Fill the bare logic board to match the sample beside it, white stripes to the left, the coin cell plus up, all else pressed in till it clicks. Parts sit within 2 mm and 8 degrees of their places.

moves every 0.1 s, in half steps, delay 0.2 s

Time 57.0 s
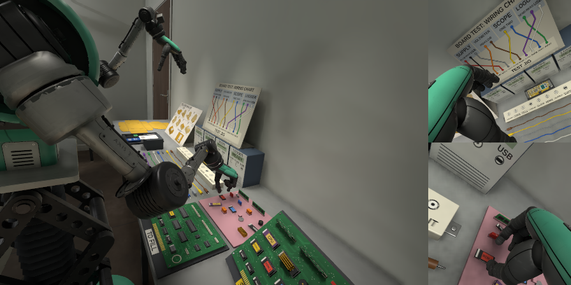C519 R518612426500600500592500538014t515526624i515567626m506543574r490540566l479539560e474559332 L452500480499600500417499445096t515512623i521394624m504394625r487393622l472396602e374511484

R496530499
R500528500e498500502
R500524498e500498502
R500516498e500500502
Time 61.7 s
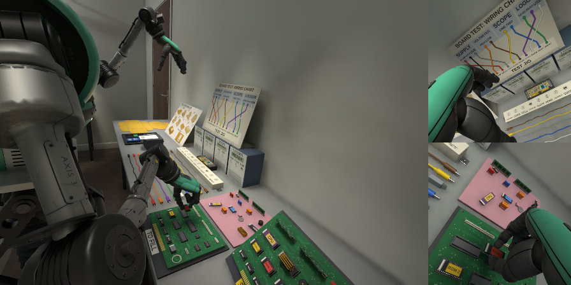C519 R480608384501600501591499542004t515533624i515561625m506544573r490540565l479539558e464558287 L452500480499600499417499445096t515512623i521394624m504394625r487393622l472396602e374511484

R487532486
R497522496
R498510500
R500502500500498500500
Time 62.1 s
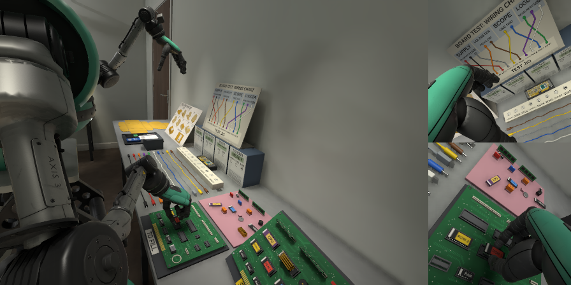C519 R476614380500600500591500542004t515533624i515561625m506544573r490540565l479539558e463556283 L452500481499600500417499445096t515512623i521394624m504394625r487393622l472396602e374511484

hold
hold
R498500500
R498502500
R500506500
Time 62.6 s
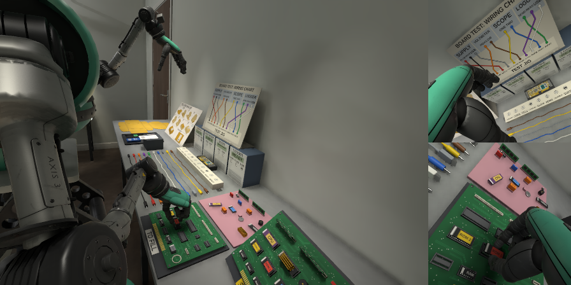C519 R476614380500600500590500543004t515533624i515561625m506544573r490540565l479539558e463556283 L452500480499600500417499445096t515512623i521394624m504394625r487393622l472396602e374511484

R504510497
hold
hold
Rt500501500
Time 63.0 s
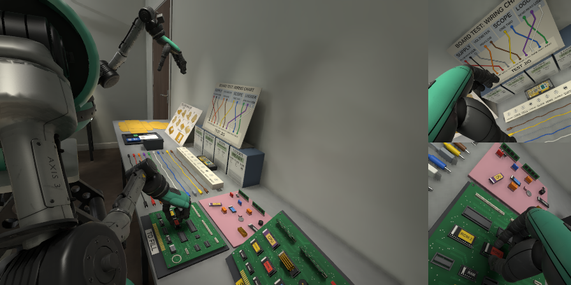C519 R477616380500600500590500543004t515533624i515561625m506544573r490540565l479539558e463556283 L452500480499600500417499445096t515512623i521394624m504394625r487393622l472396602e374511484

hold
R500500500t500503500i500497499
Rt501509498i501492498m500500498r500501498l500501499
R500502500t501514496i502487496m500500497r500500497l501501498
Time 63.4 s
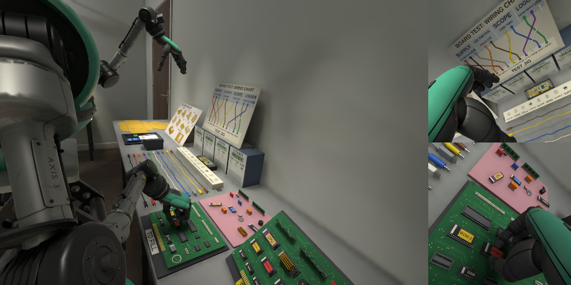C519 R477616380500600500590500543004t515533624i515561625m506544573r490540565l479539558e463556283 L452500481499600500417499445096t515512623i521394624m504394625r487393622l472396602e374511484

R500504500t502517494i503484494m500500497r500500497l501501497
R500506500m500500497r500500497
R500508500t501511496i502490496m500500497r500500497l500500498
R500510498t500505499i500495499m500500497l500500498
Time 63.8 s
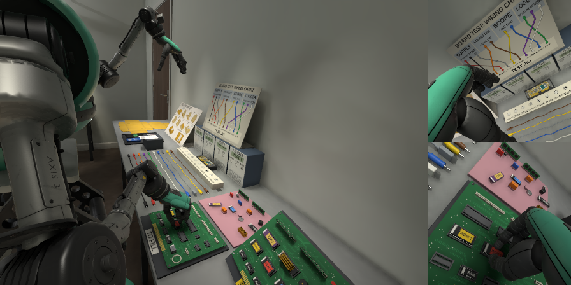C519 R477616380500600500590500543000t515536623i516558625m506544570r490540562l479540556e462556283 L452500480499600500417499445096t515512623i521394624m504394625r487393622l472396602e374511484

Rr500501499
R500510498
Rt501506499i501494498m500500501r500501501l500500501
hold
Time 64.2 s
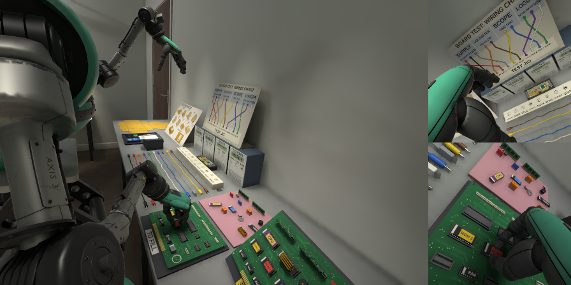C519 R477617380500600500590500543001t515536624i516559626m506544567r490541560l479540554e462556283 L452500480500600500417499445096t515512623i521394624m504394625r487393622l472396602e374511484

R500508498t502505499i501496499
R500506498t500502500i500498500m500500499l500500499
R500502498t500499500i500501500r500500499
R502500500t500498500
R502498500t500497500i500502500
